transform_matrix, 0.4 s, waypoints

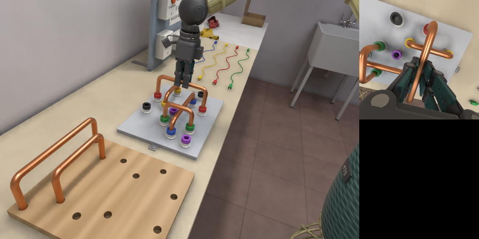R 697 -198 104, 1 -1 -100, 8 -100 1, 13. Camera 415 516 479, 29 -76 -58, -89 -43 12
matrix: 0.997 0.078 0.005 0.697 0.078 -0.997 -0.008 -0.198 0.005 0.009 -1.000 0.104; gripper: 0.013

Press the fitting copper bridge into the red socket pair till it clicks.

matrix: 0.997 0.078 0.005 0.697 0.078 -0.997 -0.003 -0.198 0.005 0.004 -1.000 0.081; gripper: 0.000
